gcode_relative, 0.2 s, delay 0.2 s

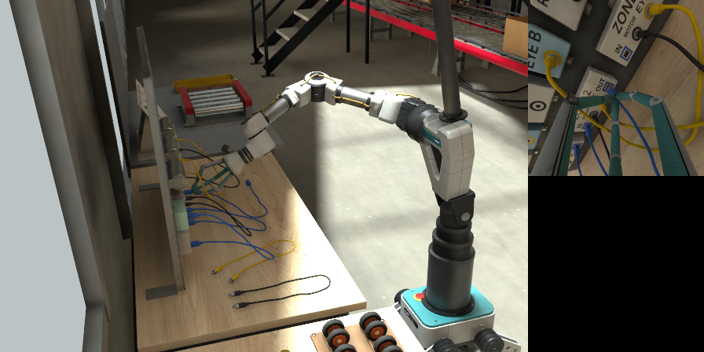R 883 -266 91, 88 1 -47, -47 3 -88, 3, tips 0 -7 198, 8 3 199, -8 3 199. Base. Camera 1006 1561 986, -18 -88 -43, -97 23 -7

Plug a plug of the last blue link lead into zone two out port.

G91 G1 X2.3 Y0.3 Z-0.5 A0.0 B0.0 C0.0 S0.0
